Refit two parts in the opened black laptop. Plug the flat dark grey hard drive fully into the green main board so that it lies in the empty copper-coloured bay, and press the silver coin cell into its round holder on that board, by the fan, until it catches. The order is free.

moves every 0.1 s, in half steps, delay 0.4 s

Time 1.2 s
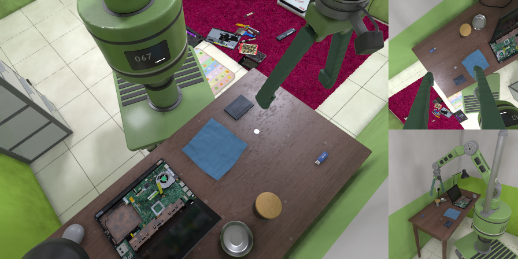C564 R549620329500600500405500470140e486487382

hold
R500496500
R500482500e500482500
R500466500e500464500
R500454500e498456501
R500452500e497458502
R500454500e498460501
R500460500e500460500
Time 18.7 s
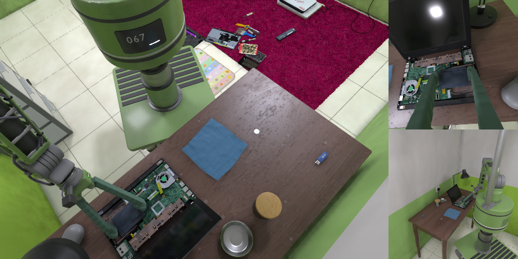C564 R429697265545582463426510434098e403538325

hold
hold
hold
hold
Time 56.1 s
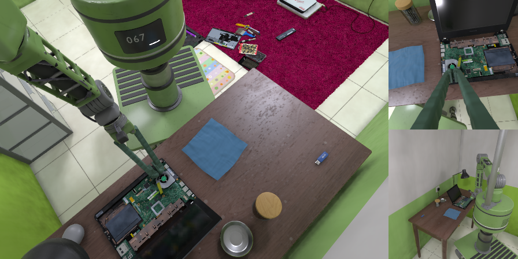C564 R450694304533587463426500433000e420527323

R501532504
R501538504
hold
hold
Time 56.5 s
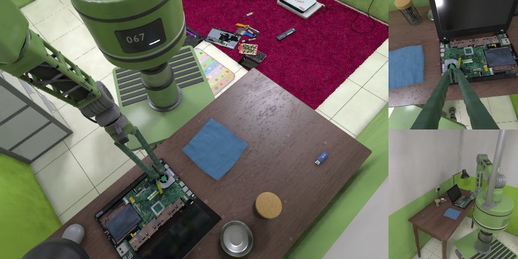C564 R450695304534586463426500432000e420528322

R502540506
hold
hold
R501532504
R501520504
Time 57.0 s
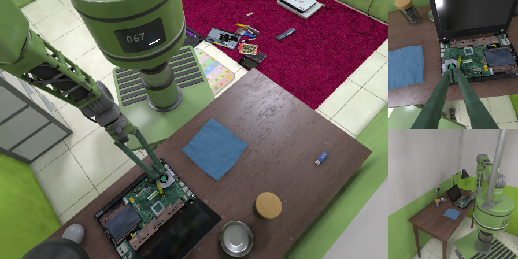C564 R450695304534586462426499432000e420529322

R501508502
R500496500502502499513
R500494500
R500494500
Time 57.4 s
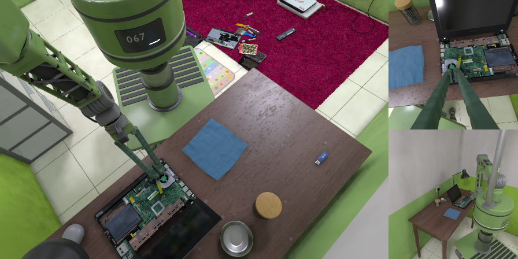C564 R450695304534586462426499432000e420528322

hold
hold
hold
hold
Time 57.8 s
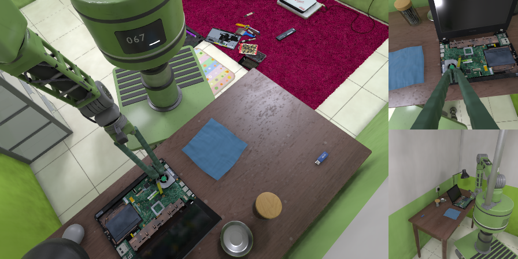C564 R450695304534587463426500433000e420527323

R500504500
R500508500
R500508500
R498508501
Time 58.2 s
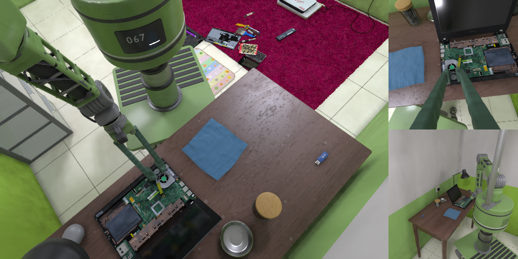C564 R450694304534587463426500433019e420527323

hold
R500502500
hold
hold
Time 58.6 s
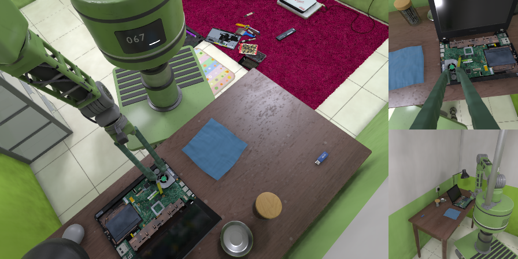C564 R450695304534586463426500433019e420528323

R499502503500498500493
hold
R499502503
hold
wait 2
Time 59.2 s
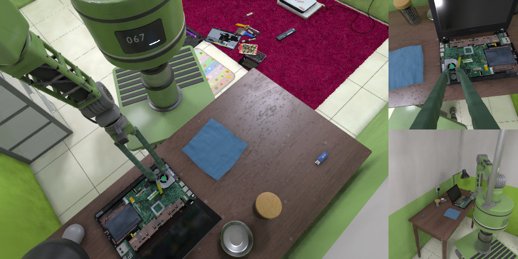C564 R450696304534586463426500433019e419529322

hold
hold
hold
R500496500
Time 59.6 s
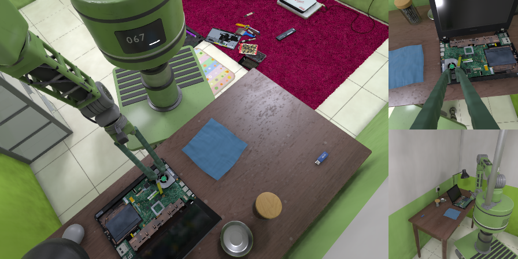C564 R450696304534586463426500432013e419529322

R502492499500500500494
R501492497500500500488
R501494497
hold
R502502499
R502508499
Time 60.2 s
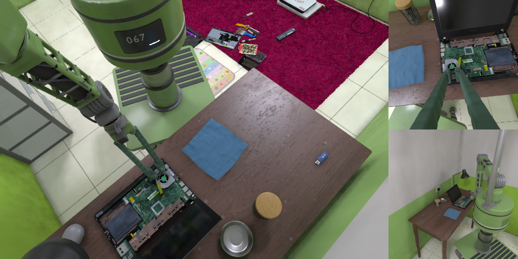C564 R450695304534587463426500432012e419528323

R500514500
R499518503
R499526503
R501532504501502502500
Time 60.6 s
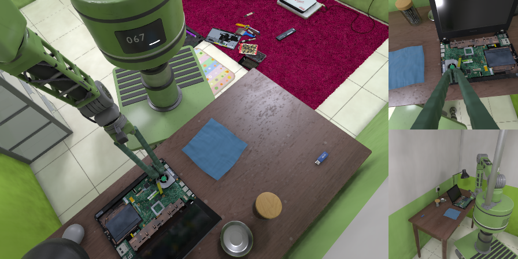C564 R450695304534587463426500432000e420527323

R499538506
R499538506503500501500
hold
hold
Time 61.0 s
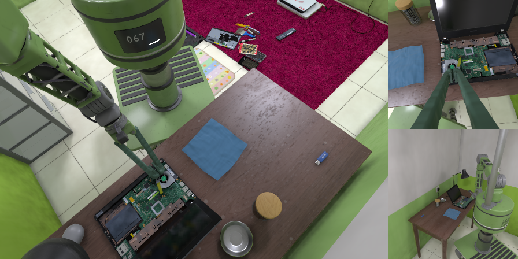C564 R450695304534586462426500432000e419529322

R499540506
hold
hold
R501530504
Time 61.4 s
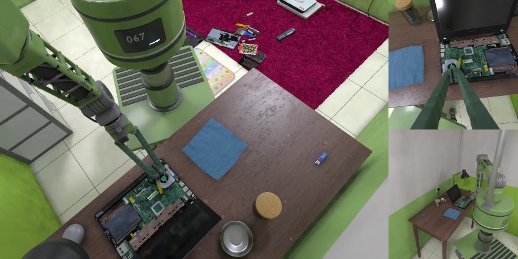C564 R450695304534586462426499433000e419529322

R499520503
R500508500
R500496500502500499513
R500494500500500500500
R498494501
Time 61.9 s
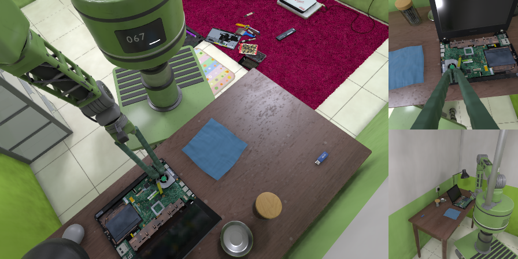C564 R450695304534586462426499433000e420529322

hold
hold
hold
R500502500
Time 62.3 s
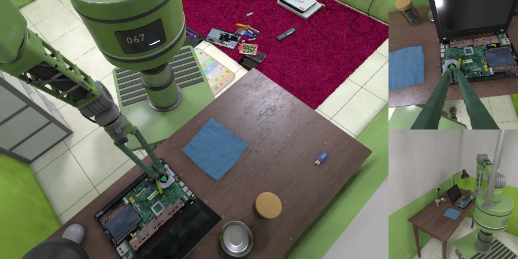C564 R450695304534587463426500433000e420527323

R500504500
R499506498
R500508500
R500508500
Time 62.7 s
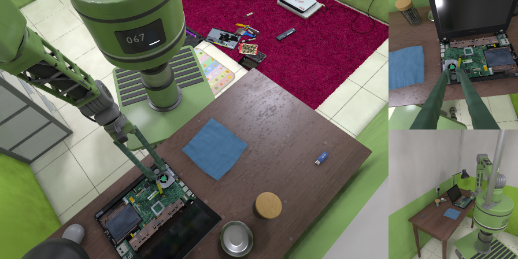C564 R450694304534587463426500433019e420527323

R500506500
hold
hold
R501502504500500500491
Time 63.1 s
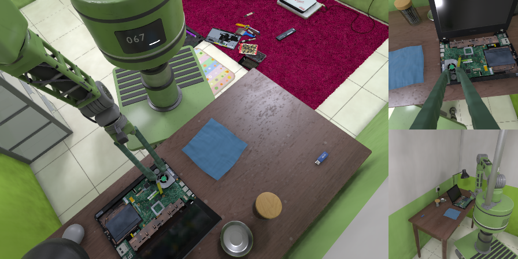C564 R450695304534586463426500433019e420528323

R500502507500500500491
R500502507500500500494
hold
hold
hold
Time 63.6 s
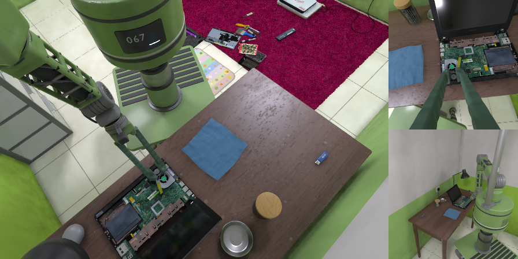C564 R450696304534586462426500433019e419529322

R501502502
hold
hold
hold
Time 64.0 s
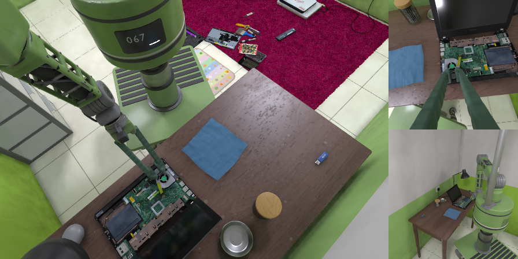C564 R450696305534586462426500433012e419529322

R502496499
R503492498502500499487
R502492496
R501494497
hold
R501502497
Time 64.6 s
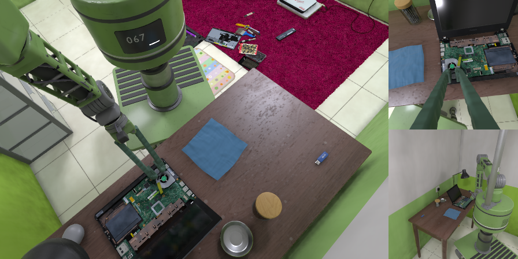C564 R450695305534586463426500433013e419529322

R499508498
R500514500
R499518503
R501526504
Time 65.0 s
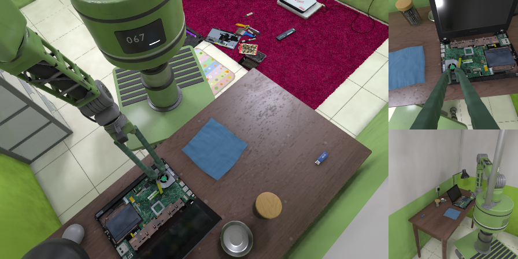C564 R450694304534586463426501433008e420527323

R501532504501500502500
R501538504
hold
hold
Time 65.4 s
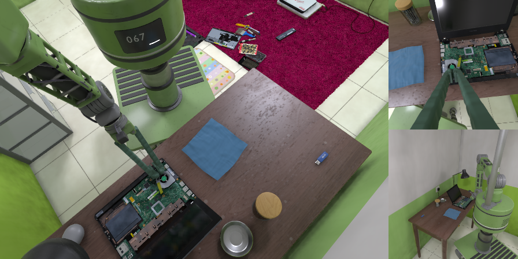C564 R450695304534586462426500433000e419528322

R501530504
R499522503
R501508502
R498494501503500501540
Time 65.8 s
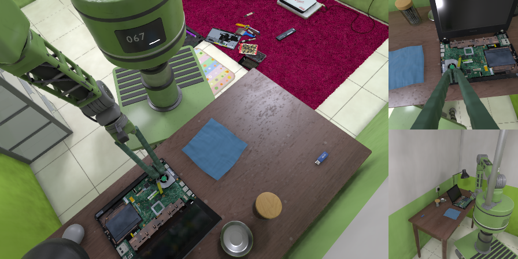C564 R450695304534586462426499433000e420529322

R494478506
R489464512
R489470512
R493480507
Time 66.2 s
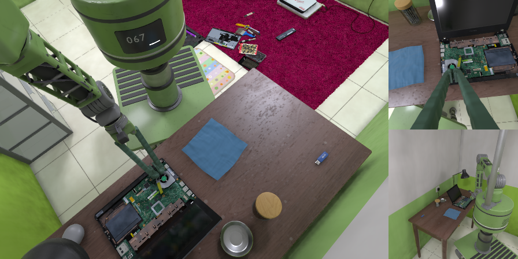C564 R450695304534587463426500433000e420528322

hold
hold
R500500500
hold
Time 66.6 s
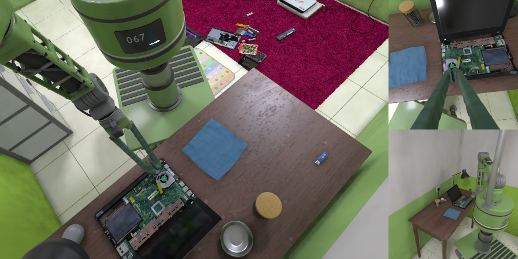C564 R448689306534587463426500433000e418522324

hold
hold
hold
hold
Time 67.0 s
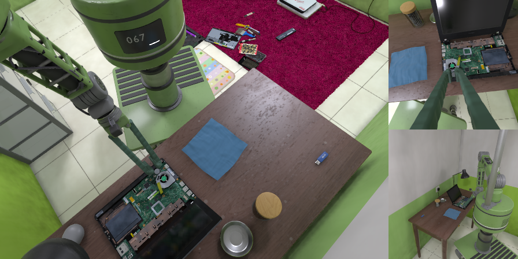C564 R448688307534587463426500433015e417521325

R501506497500500500470
R504512495
R506516494
R506516494
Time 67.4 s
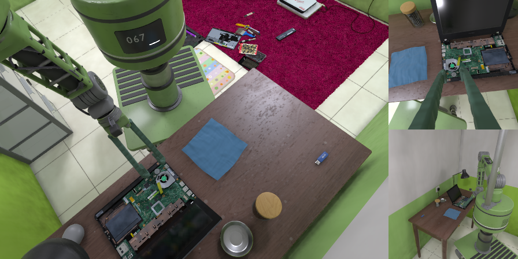C564 R448688307534587463426500433046e417521325

R506516494
R506516494
R504516495
R502514496
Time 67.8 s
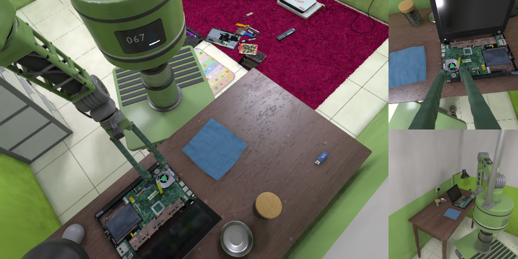C564 R449691306534587463426500433044e418523324

R501510497
R500508500
R501504502
R502502503
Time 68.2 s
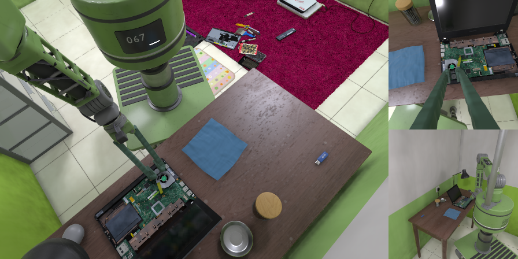C564 R450695304534587463426500433016e420527323

hold
R502500503
hold
hold
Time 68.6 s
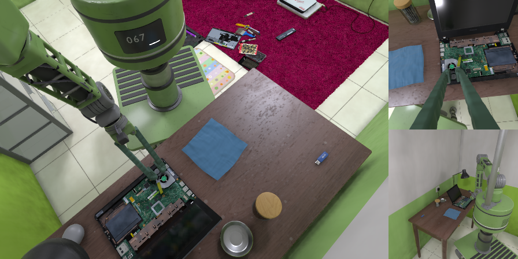C564 R450696304534587463426500433016e420528322

hold
hold
hold
R503502501
R506502501
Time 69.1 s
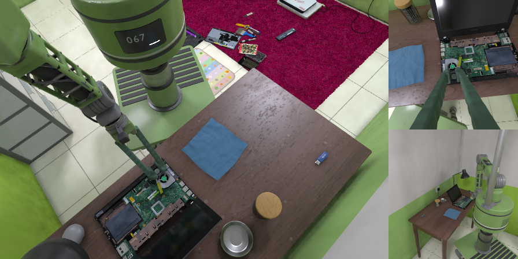C564 R450696305534587463426500433016e420528322

hold
R504502502
hold
hold
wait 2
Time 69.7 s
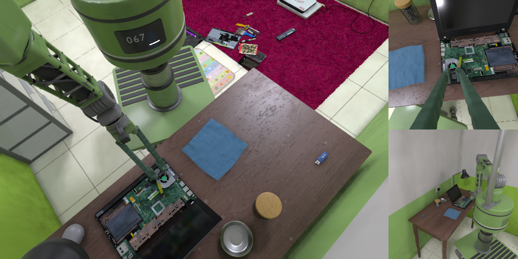C564 R451696305533587463426500433016e421528322

hold
R500496500500500500529
R496486498
R493470500
R489456505499500498540
R480440518500500500540
R473428528500500500540
R468422535500500500540
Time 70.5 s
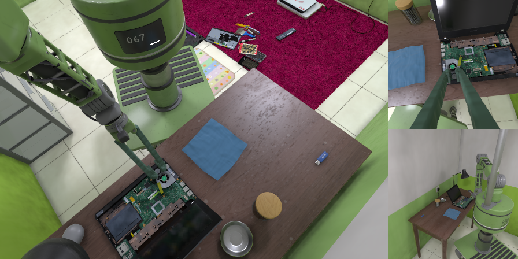C564 R450694305533587463426500433016e421527323

R468424538502500499540
R471432533502500499540
R475444528500500500540
R483462518
